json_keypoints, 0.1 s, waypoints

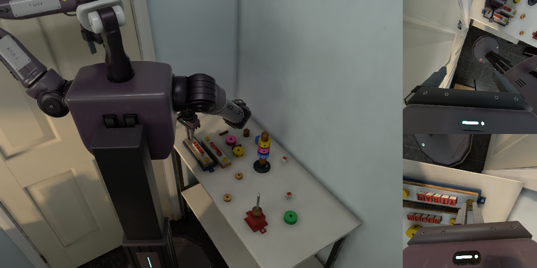R 428 -143 65, 0 0 -100, 71 71 0, 12. L 322 140 585, 0 0 -100, -70 -71 0, 110. Base. Camera -788 -274 1227, 72 5 -69, 1 -100 -5
{"right": {"points": [427.9, -143.2, 184.5, 417.1, -154.8, 64.5, 439.9, -131.9, 64.6]}, "left": {"points": [322.6, 140.0, 704.5, 276.5, 94.0, 584.6, 368.0, 186.3, 584.4]}, "base": [0.0, 0.0, 0.000]}

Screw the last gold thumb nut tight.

{"right": {"points": [428.1, -142.9, 191.7, 405.6, -170.9, 71.7, 451.5, -115.0, 71.8]}, "left": {"points": [323.6, 140.2, 704.0, 277.4, 94.1, 584.2, 368.9, 186.4, 583.9]}, "base": [0.1, -0.1, 0.000]}
